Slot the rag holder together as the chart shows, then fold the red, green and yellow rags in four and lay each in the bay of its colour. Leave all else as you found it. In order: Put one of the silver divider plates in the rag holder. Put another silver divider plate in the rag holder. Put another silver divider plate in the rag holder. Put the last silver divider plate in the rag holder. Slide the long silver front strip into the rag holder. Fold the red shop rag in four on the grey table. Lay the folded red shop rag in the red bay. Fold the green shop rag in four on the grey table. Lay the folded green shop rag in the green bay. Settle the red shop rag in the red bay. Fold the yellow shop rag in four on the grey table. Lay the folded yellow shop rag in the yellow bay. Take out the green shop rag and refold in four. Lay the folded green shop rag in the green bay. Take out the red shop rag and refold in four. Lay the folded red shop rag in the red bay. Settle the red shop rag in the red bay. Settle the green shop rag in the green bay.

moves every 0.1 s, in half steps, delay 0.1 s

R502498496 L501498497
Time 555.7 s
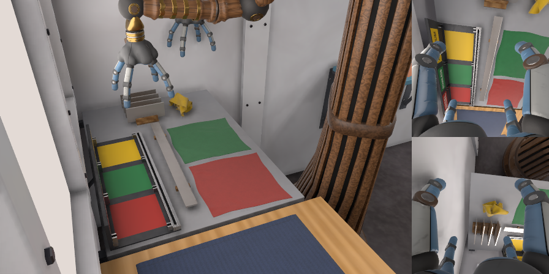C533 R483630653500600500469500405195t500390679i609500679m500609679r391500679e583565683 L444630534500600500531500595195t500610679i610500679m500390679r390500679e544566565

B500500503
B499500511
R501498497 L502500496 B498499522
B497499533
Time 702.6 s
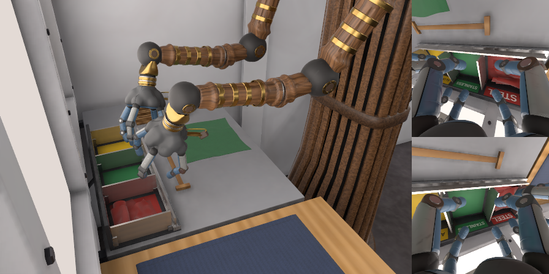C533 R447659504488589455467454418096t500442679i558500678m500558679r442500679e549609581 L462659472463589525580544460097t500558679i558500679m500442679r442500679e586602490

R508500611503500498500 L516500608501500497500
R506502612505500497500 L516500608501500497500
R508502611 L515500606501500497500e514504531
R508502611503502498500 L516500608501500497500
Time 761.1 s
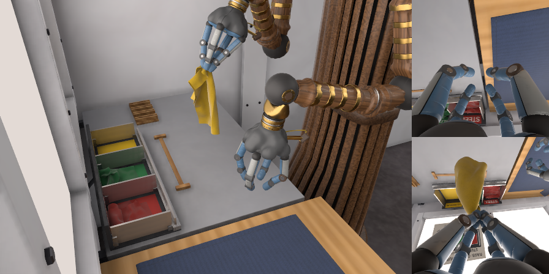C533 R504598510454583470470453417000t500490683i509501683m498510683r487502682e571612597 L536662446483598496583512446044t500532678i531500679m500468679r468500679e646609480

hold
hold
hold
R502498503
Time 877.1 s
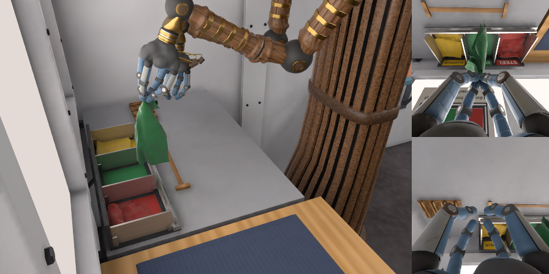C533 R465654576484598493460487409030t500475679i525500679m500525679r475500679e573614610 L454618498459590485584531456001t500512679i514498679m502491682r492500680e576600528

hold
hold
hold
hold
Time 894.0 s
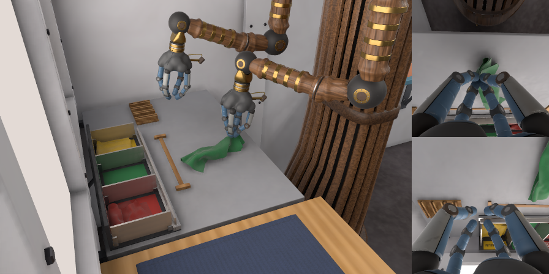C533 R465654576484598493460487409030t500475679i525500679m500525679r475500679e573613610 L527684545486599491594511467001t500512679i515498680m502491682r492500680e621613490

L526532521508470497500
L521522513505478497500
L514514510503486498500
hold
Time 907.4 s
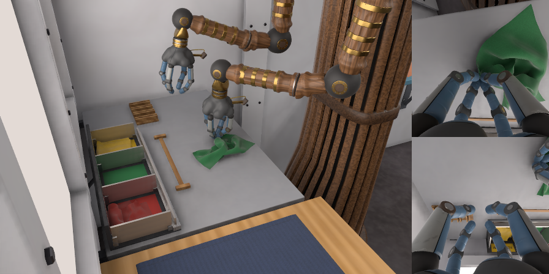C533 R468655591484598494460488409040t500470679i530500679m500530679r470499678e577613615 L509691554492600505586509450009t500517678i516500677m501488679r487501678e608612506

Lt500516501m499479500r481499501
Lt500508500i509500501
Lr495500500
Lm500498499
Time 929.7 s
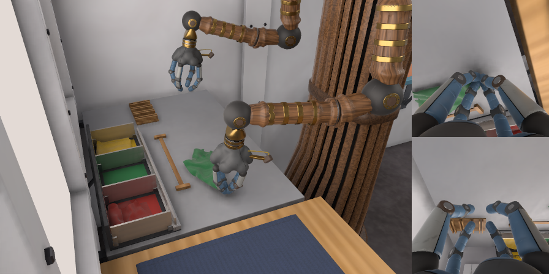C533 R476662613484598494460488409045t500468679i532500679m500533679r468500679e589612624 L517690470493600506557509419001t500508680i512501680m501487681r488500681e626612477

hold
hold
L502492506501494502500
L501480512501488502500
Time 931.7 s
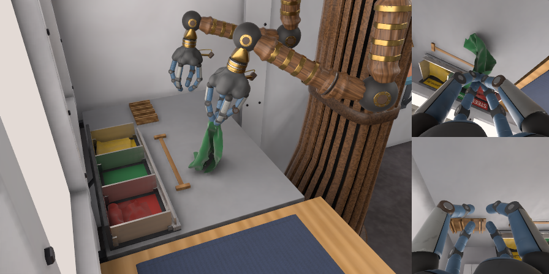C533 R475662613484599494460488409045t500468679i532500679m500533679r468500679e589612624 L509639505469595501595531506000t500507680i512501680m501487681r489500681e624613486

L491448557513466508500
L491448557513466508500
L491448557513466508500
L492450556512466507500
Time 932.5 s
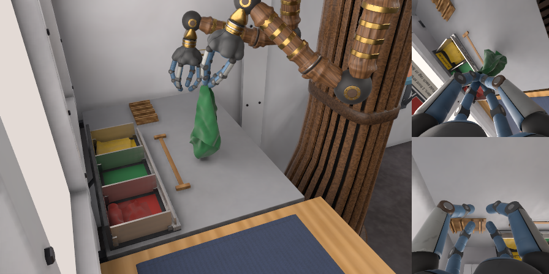C533 R475662613484599494460488409045t500468679i532500679m500533679r468500679e589612624 L503616531457590498573536558000t500507680i512501680m500487681r489500681e611613501

L491448557513466508500
L491448557510466508500
L492452552510468508500
L494456548510472508500
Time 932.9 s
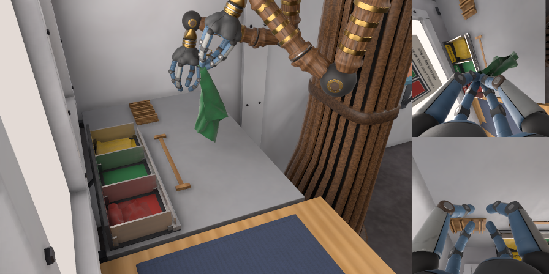C533 R475662613484598494460488409045t500468679i532500679m500533679r468500679e589612624 L500605543453588494553534578000t500507680i512501680m500487681r488500681e602611512

L495468532508480504500e480490545
L499480520504488502500
L503490508501494502500
L503496501
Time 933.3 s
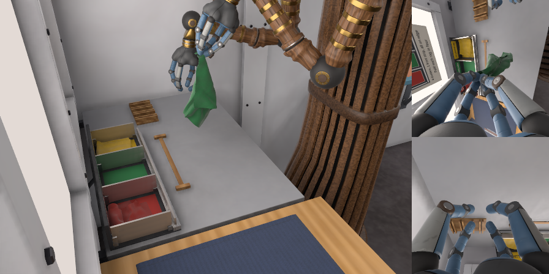C533 R475662613484598494460488409045t500468679i532500679m500533679r468500679e589612624 L499599550451587492541531586000t500507680i512500680m500487681r488500681e599609519

hold
hold
hold
hold
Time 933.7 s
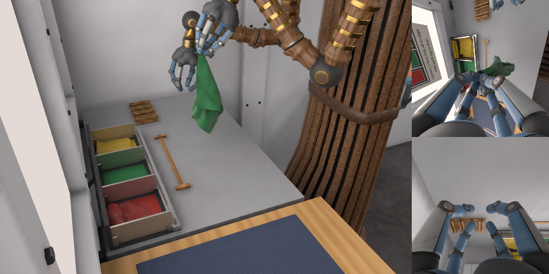C533 R475662613484599494460488409045t500468679i532500679m500533679r468500679e589612624 L499599550451587491540531586000t500507680i512500680m500487681r488500681e599609519

hold
hold
hold
hold
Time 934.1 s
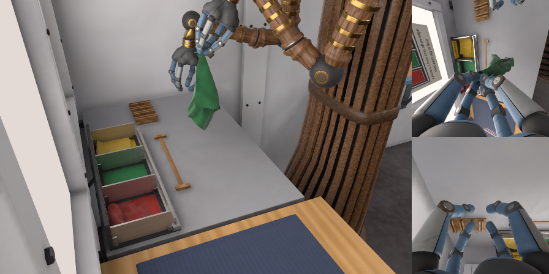C533 R475662613484598494460487409045t500468679i532500679m500533679r468500679e589612624 L499599550451587491541531586000t500507680i512500680m500487681r488500681e599609519

hold
hold
hold
hold
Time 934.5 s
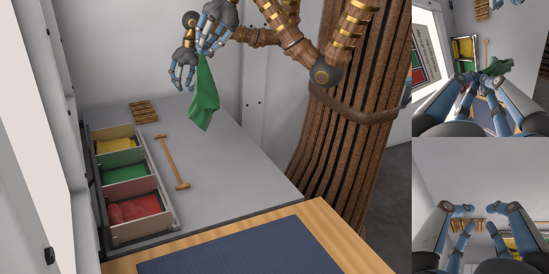C533 R475662613484598494460488409045t500468679i532500679m500533679r468500679e589612624 L499599550451587491541531586000t500507680i512500680m500487681r488500681e599609519

hold
hold
hold
hold
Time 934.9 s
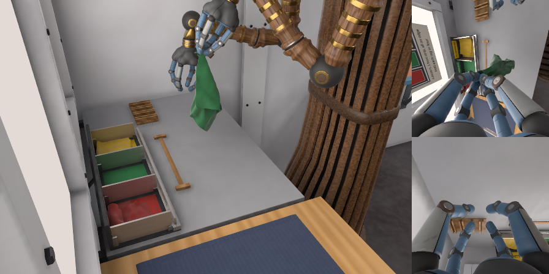C533 R475662613484598494460488409045t500468679i532500679m500533679r468500679e589612624 L499599550451587491541531586000t500507680i512500680m500487681r488500681e599609519

hold
hold
L501498497497504499500
L496500498494510499500
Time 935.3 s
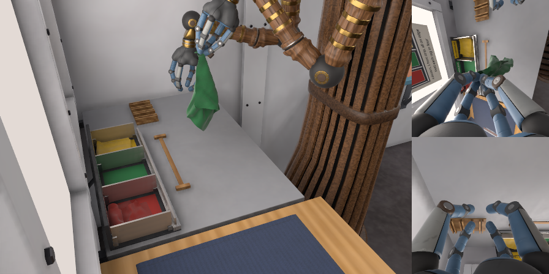C533 R475662613484598494460488409045t500468679i532500679m500533679r468500679e589612624 L499599550451587491541531586000t500507680i512500680m500487681r488500681e599609519

L491500497490520500500
L488500496484528499500
L488500496483530497500
L486500497483530497500
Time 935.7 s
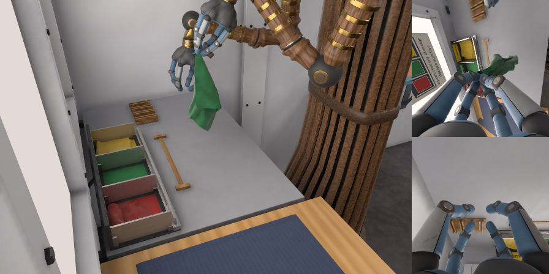C533 R475662613484598494460488409045t500468679i532500679m500533679r468500679e589612624 L496600549451587491555538574000t500507680i512500680m500487681r489500681e598609519

L486500497484532499500
L485500496483532500500
L487500495482530498500
L488500496483528497500
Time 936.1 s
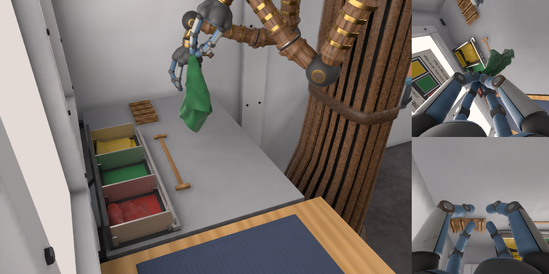C533 R475662613484598494460488409045t500468679i532500679m500533679r468500679e589612624 L492600549451587492571545554000t500507680i512501680m501488681r489500681e595608520

L491500497489522498500
L496500498493514500500
L501498497496506501500
hold
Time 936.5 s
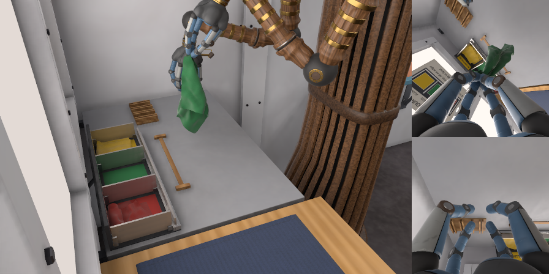C533 R475662613484599494460488409045t500468679i532500679m500533679r468500679e589612624 L490600549451587492579548539000t500507680i512501680m501488681r489500681e594608520

hold
hold
hold
hold
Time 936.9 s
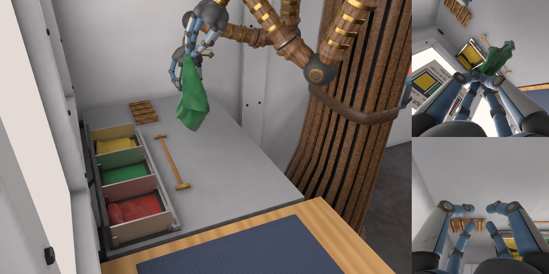C533 R475662613484598494460488409045t500468679i532500679m500533679r468500679e589612624 L490600548451587491579548539000t500507680i512501680m501488681r489500681e594608520

hold
hold
hold
hold
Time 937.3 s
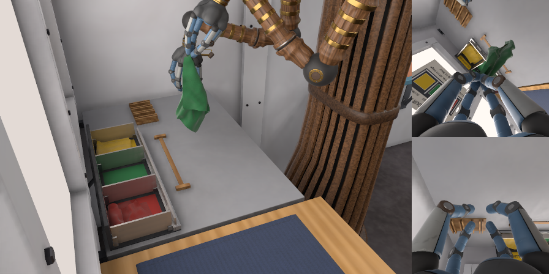C533 R475662613484598494460488409045t500468679i532500679m500533679r468500679e589612624 L490600548451587491579548539000t500507680i512501680m501488681r489500681e594608520

hold
hold
L503498501500502500500
hold
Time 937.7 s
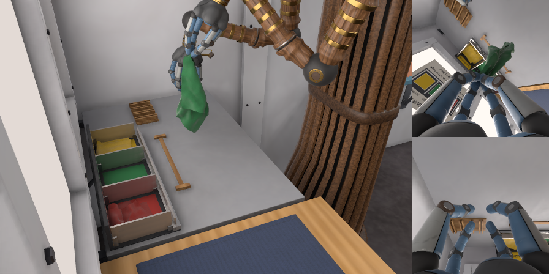C533 R475662613484598494460488409045t500468679i532500679m500533679r468500679e589612624 L490600548451587491579548539000t500507680i512501680m501488681r489500681e594608520

L503500498
hold
L503498498
hold
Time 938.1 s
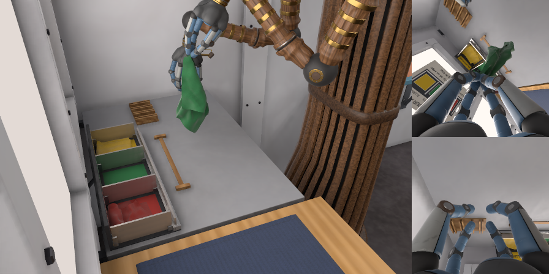C533 R475662613484598494460488409045t500468679i532500679m500533679r468500679e589612624 L490600548451587492579548538000t500507680i512501680m501488681r489500681e594608520

hold
hold
L507510495502500499500
L509524489502500496500
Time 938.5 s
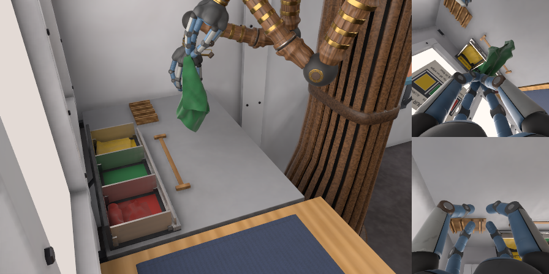C533 R475662613484598494460488409045t500468679i532500679m500533679r468500679e589612624 L490600548451587492579548538000t500507680i512501680m501488681r489500681e595608519

L515548480504502492500
L524568471508502490500
L533580460509502489500
L542582452508502487500
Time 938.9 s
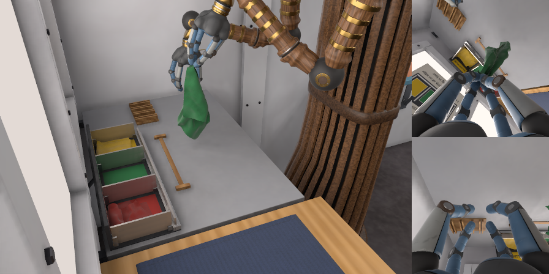C533 R475662613484599493460487409045t500468679i532500679m500533679r468500679e589612624 L494613544457590496582541539000t500507680i512501680m501488681r489500681e602611510

L548582446507502488500
L550580442507502488500
L550578442507502488500
L549576440507502488500
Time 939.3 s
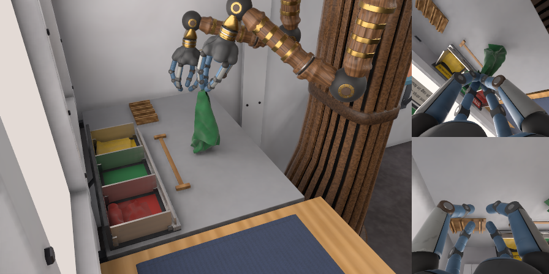C533 R476662613484598494460488409045t500468679i532500679m500533679r468500679e589612624 L504631532465594501586532540000t500507680i512501680m501488681r489500681e616614495

R502498499 L550576439505504489500
L553576439505506489500e560494439
L551576441505508489500e559490441
L550576439505510489500
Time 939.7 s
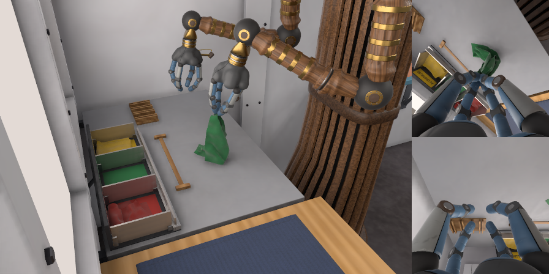C533 R475662613484599493460487409045t500468679i532500679m500533679r468500679e589612624 L515649520473596505590523538000t500507680i512501680m501488681r489500681e630612483

L552576438504512492500
L551576441504512492500
L551576441504512492500
L551576441503516493500e543484461
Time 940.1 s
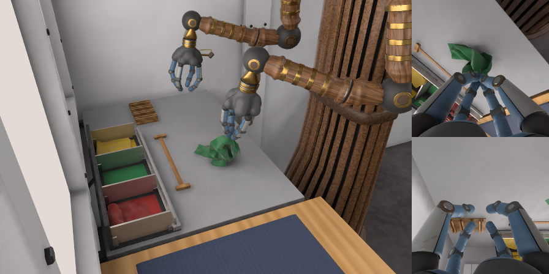C533 R475662613484598494460488409045t500468679i532500679m500533679r468500679e589612624 L526666507480597511594515531000t500507680i512501680m501488681r489500681e642609474

L550576442502522496500e541482457
L548574443503526498500e536480461
L543566449502528499500e530482465
L535556459502526499500e521484471
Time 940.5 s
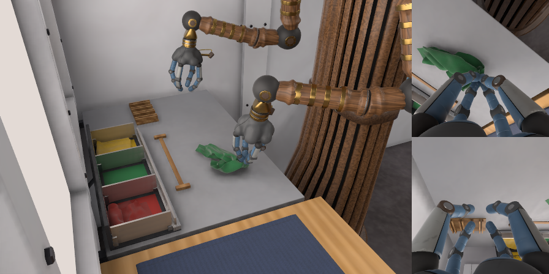C533 R475662613484598494460488409045t500468679i532500679m500533679r468500679e589612624 L537683494486598515598512514000t500507680i512500680m501488681r489499681e650605465

L525538473501518502500e513490479
L516522484501510502500
L510508493500504500500
L503500498
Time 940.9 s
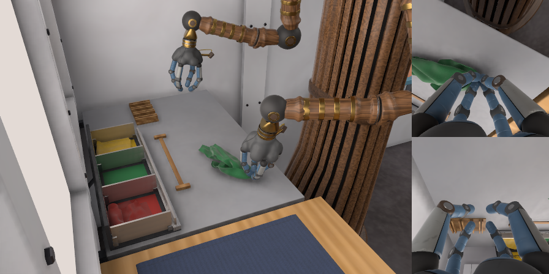C533 R476662612484598494460488409045t500468679i532500679m500533679r468500679e589612624 L542690489488598518599512503000t500507680i512500680m501487681r489499681e652604462

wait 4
L501500502
hold
hold
hold
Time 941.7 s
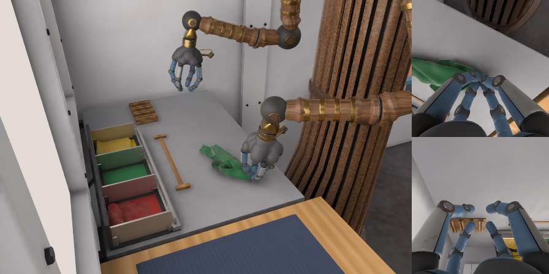C533 R475662613484598494460488409045t500468679i532500679m500533679r468500679e589612624 L542690489488598518599512503000t500507680i512500680m501487681r489499681e652604462

R505500489t500505500i495500500m500496500r504500500 L503498501501506502500
R509502474500498500500 L503498501501512504500
R515506451501496497500i495500500m500496500r504500500 L502500499503518508500
R520508430501496497500t500505500i495500500m500495500r505500500 L502500499504524509500
